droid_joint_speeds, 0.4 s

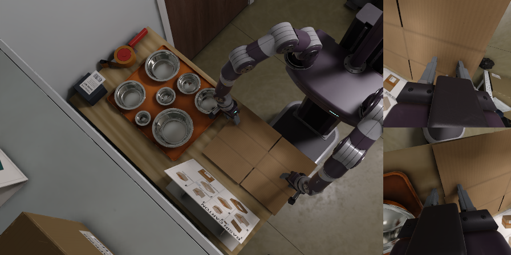R joints 27 46 54 69 -139 -27 -68, 366 -273 863, -1 34 -94, -1 94 34, 48. L joints 2 46 56 64 -120 -28 -59, 424 112 871, 1 -40 -91, 0 91 -40, 48. Torso joints 860. Base. Camera 860 86 2649, -17 -25 -95, -69 72 -7

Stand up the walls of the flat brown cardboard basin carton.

[0.00, -0.01, 0.00, 0.00, 0.00, 0.00, 0.00, 0.47, 0.04, -0.11, -0.01, 0.12, -0.08, 0.01, 0.03, 0.47, -0.001, 0.000, 0.000, 0.000]
